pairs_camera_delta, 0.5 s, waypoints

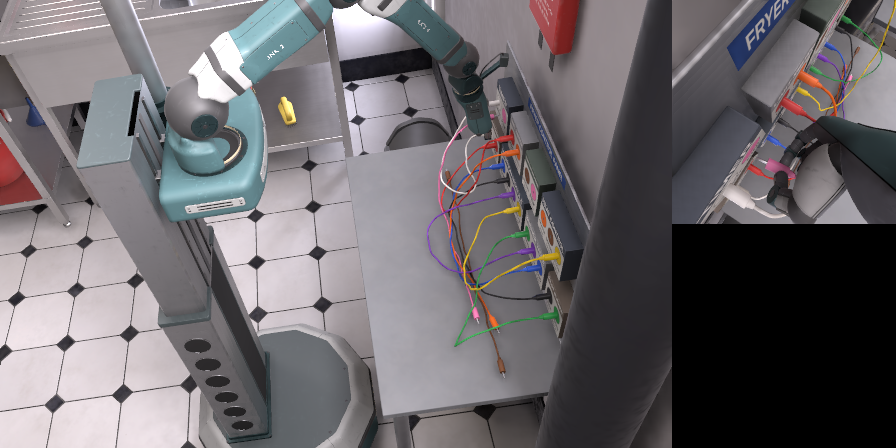R 349 -245 1603, 29 -7 95, 15 99 3, 1, tips 18 35 106, 19 57 108, 6 45 63. Camera 1359, -13 -63 -76

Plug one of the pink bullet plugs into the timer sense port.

position x=+1 y=+0 z=-1 rotation rx=+0.7 ry=+0.7 rz=+0.6 grip=-1 thumb thumb_x=+1 thumb_y=+3 thumb_z=-1 index index_x=+0 index_y=-3 index_z=-1 middle middle_x=+0 middle_y=+0 middle_z=+1
